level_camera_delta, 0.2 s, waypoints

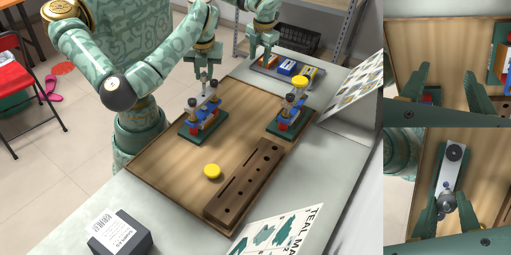R 18 582 807, 3 99 16, 99 0 -17, 27. L 219 632 965, 0 100 0, 62 0 -78, 50. Base. Camera 822, -3 71 70, 100 4 0

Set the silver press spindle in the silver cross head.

R498500515501495499473 L500500500 B500500500
